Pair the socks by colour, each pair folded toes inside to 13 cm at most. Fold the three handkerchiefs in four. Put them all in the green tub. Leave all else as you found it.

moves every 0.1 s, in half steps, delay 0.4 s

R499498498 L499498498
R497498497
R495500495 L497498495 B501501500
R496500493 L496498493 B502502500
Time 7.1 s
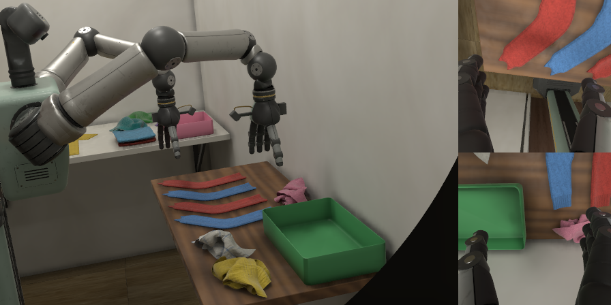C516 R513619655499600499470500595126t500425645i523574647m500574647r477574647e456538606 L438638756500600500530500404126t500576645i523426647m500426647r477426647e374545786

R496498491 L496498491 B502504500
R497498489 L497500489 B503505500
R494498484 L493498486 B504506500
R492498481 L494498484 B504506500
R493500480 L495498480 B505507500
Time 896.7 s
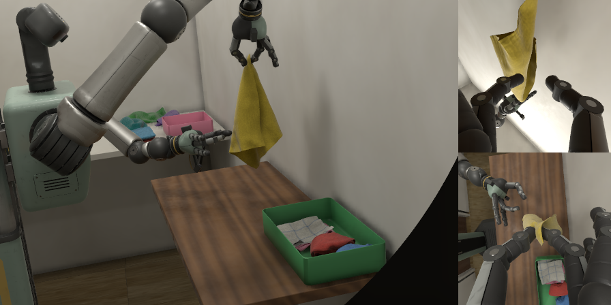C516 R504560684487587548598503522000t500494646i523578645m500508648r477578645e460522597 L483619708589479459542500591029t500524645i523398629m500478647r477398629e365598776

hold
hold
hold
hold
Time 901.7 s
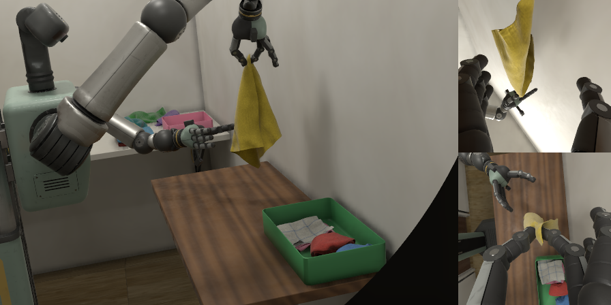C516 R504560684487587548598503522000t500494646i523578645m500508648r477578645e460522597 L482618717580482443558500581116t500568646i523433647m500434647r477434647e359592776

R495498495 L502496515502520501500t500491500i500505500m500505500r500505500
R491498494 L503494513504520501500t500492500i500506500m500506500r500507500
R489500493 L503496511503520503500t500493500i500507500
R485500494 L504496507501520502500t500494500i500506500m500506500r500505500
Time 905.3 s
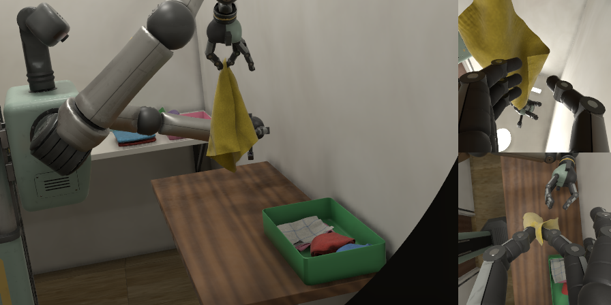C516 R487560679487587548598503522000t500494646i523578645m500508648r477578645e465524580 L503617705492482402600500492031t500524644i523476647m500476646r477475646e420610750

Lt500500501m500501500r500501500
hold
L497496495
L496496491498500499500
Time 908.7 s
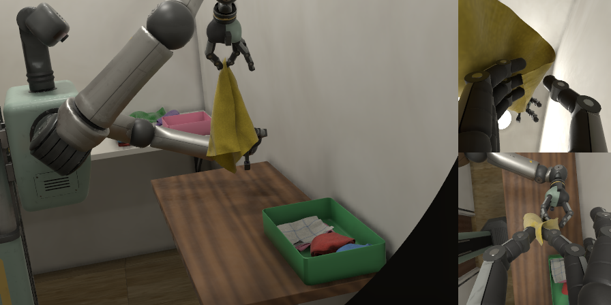C516 R487560679487587548598503522000t500494646i523578645m500508648r477578645e465524580 L501612688502459409600501502021t500519645i523481647m500480646r477480646e413620751

Lt500495500i500505500m500504500r500505500
Lt500495500i500505500m500504500r500505500
Lt500495500i500505500m500504500r500505500
Lt500495500i500505500m500504500r500505500
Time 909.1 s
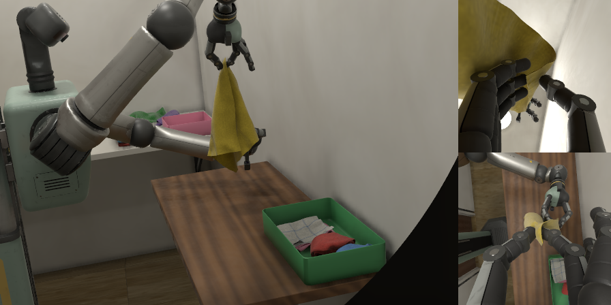C516 R487560679487587548598503522000t500494646i523578645m500508648r477578645e465524580 L501612688502459409600501502011t500514645i523487647m500485646r477485646e413620751

Lt500495500i500506500m500504500r500505500
Lt500495500i500506500m500505500r500505500
Lt500494500m500506500r500505500
Lm500507499r500505500
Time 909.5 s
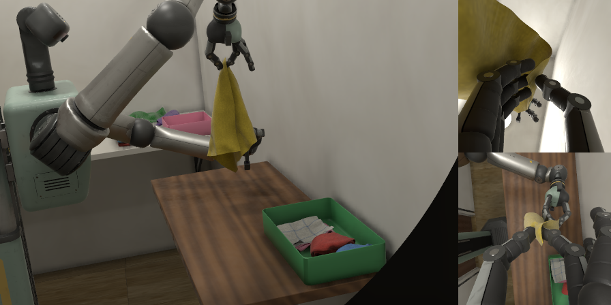C516 R487560679487587548598503522000t500494646i523578645m500508648r477578645e465524580 L501612688502459409600501502001t500508645i523493647m500490646r477491647e413620751

Lt500494497i500503499m500505498r500502499
Lt500489495i500504498m500508497r500503498
Lt500487494i500505498m500509496r500504498
hold
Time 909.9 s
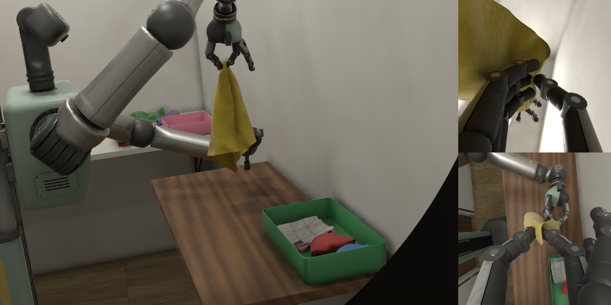C516 R487560679487587548598503522000t500494646i523578645m500508648r477578645e465524580 L501612688502459409600501502000t500507647i523499647m500490648r477497647e413620751

hold
hold
hold
hold
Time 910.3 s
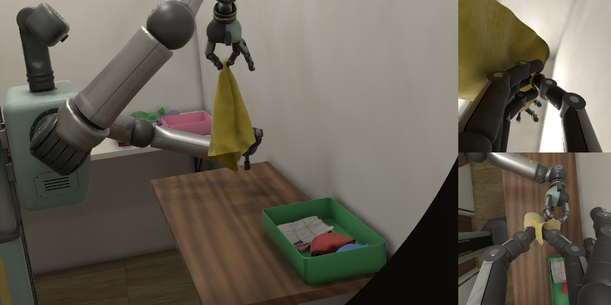C516 R487560679487587548598503522000t500494646i523578645m500508648r477578645e465524580 L501612688502459409600501502000t500506647i523503645m500489648r477501645e413620751

hold
hold
hold
hold
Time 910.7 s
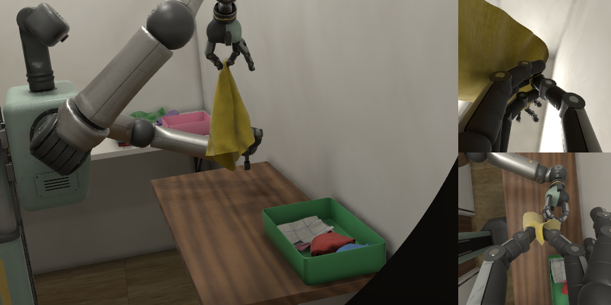C516 R487560679487587548598503522000t500494646i523578645m500508648r477578645e465524580 L501612688502459409600501502000t500506646i523504645m500489648r477502645e413620751

R499500498 L497496503502500499500
R501500496 L493496511506500500500
R501502496501498498500 L492496514508498500500
R501502496 L492496516508498500500
R501502496502498501500 L491494518510498501500
R503504497 L490494522510498501500
R503504497502498499500 L490494522512498501500
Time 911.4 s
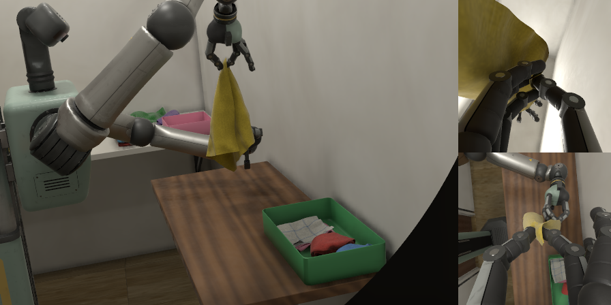C516 R488560678487587548597502522000t500494646i523578645m500508648r477578645e465524580 L501612690503463407600500503000t500506646i523504645m500489648r477502645e412617753

R503504495 L490494524514498502500
R503506495 L489492526514496502500
R505508497502498499500 L489492526515496500500
R505508497 L489494528516498500500
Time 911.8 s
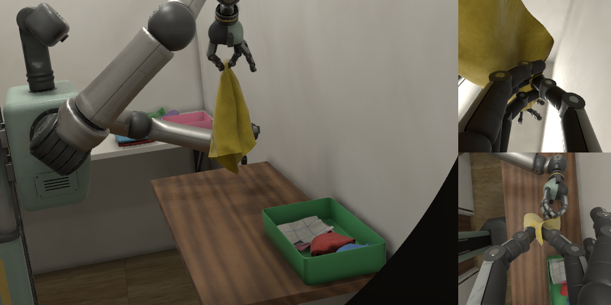C516 R489561678486586549597502523000t500494646i523578645m500508648r477578645e466525579 L499612694504468405600500504000t500506646i523504645m500489648r477502645e410612757

R505508495501498498500 L489492528518498503500
R506508493501498498500 L489492528518496503500
R505508495502496499500 L489492528518496501500
R507510496e503504497 L489492528518496501500
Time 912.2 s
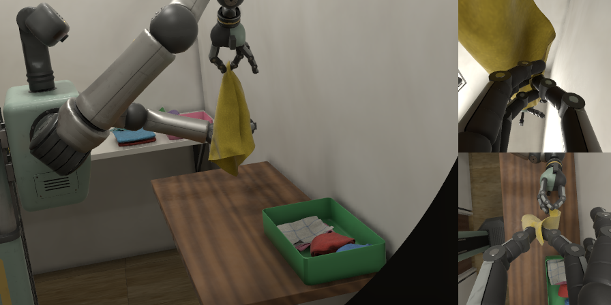C516 R490563678487586550597501525000t500494646i523578645m500508648r477578645e467526578 L498611700507479403600500507000t500506646i523504645m500488648r477502645e406604763

R508512494502498499500 L489492526518496501500
R508512494502498499500 L490490522520498501500
R508512494502496499500 L490490522522498502500
R508514494 L493490521522496504500
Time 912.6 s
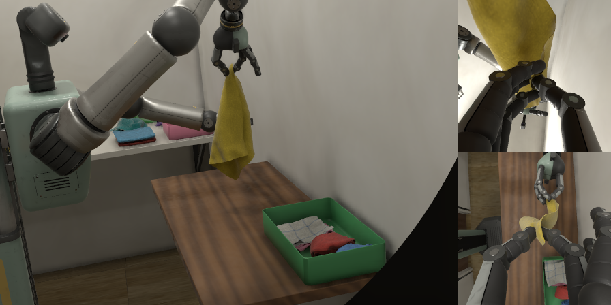C516 R492565678486585550596500527000t500494646i523578645m500508648r477578645e468527577 L496610707509492401600501509000t500505646i523504645m500488648r477502645e402594767

R507514496502498499500 L491492520522496504500
R509516496502498499500 L491492518522496504500
R510518494502498499500 L493490519522496504500
R510518494502498499500 L494490517522496504500
